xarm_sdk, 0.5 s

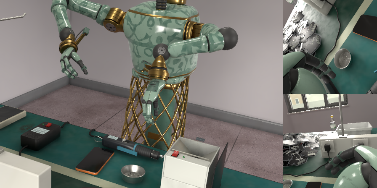R 417 -133 236, 15 80 -58, 99 -14 6, 43, tips 13 14 104, 18 69 106, 3 71 105. L 447 152 158, -18 18 -97, -98 1 18, 33, tips 13 -17 104, 18 -63 106, 4 -64 105. Camera 1486 514 628, -87 -34 -34, -39 91 9
right.set_servo_cartesian([416.9, -133.2, 235.5, 174.1, -54.3, 86.9])
right.set_gripper_position(451)
right.move_thumb(12.8, 14.2, 104.5)
right.move_index(17.7, 68.5, 105.7)
right.move_middle(3.5, 70.7, 105.2)
left.set_servo_cartesian([447.2, 152.4, 157.8, 169.3, 10.0, -92.8])
left.set_gripper_position(353)
left.move_thumb(13.0, -17.2, 104.3)
left.move_index(17.7, -62.6, 105.5)
left.move_middle(3.5, -64.1, 105.2)

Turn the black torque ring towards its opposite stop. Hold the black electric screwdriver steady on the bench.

right.set_servo_cartesian([420.6, -79.9, 182.8, 176.8, -33.4, 89.7])
right.set_gripper_position(501)
right.move_thumb(12.7, 8.3, 104.7)
right.move_index(17.7, 69.5, 105.8)
right.move_middle(3.5, 69.7, 105.4)
left.set_servo_cartesian([452.7, 149.7, 118.9, 163.2, 9.3, -93.7])
left.set_gripper_position(359)
left.move_thumb(13.0, -16.2, 104.3)
left.move_index(17.7, -63.6, 105.5)
left.move_middle(3.5, -63.1, 105.2)
